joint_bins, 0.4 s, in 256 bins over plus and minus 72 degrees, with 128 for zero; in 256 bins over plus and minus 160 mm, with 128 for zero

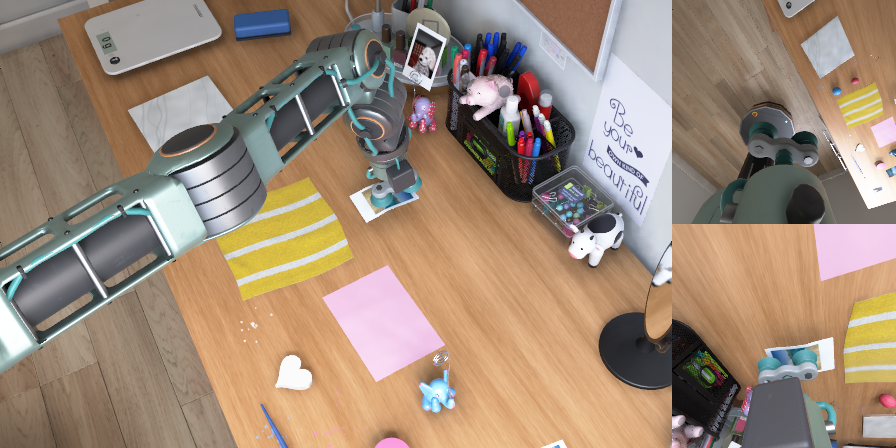R joints 92 36 61 34 68 -18 48, 654 -544 794, 12 -11 -99, -69 70 -16, 0. L joints 144 -15 39 67 42 -72 -1, 555 -31 1125, 0 0 -100, 0 -100 0, 40. Torso joints 605. Camera -65 -769 1707, 55 25 -79, 33 -94 -7

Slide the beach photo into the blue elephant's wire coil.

130 129 128 129 130 128 128 0 128 128 128 128 128 128 128 255 128
